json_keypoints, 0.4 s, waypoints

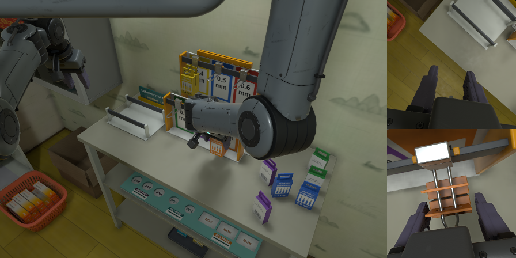R 319 -172 120, 34 -21 -92, -52 -85 0, 68. L 366 271 322, 34 0 -94, 0 -100 0, 40. Base. Camera -356 -109 753, 76 2 -65, 2 -100 -1
{"right": {"points": [278.0, -147.1, 230.1, 341.9, -134.9, 120.1, 296.2, -210.0, 120.3]}, "left": {"points": [325.0, 270.7, 434.6, 366.0, 240.4, 321.9, 366.0, 300.6, 321.8]}, "base": [0.0, 0.0, 0.000]}

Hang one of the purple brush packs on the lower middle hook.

{"right": {"points": [264.9, -140.9, 240.8, 328.5, -127.7, 130.8, 283.5, -203.1, 130.7]}, "left": {"points": [325.0, 271.0, 434.7, 366.0, 240.8, 322.0, 366.1, 300.9, 321.9]}, "base": [0.1, 0.1, 0.000]}
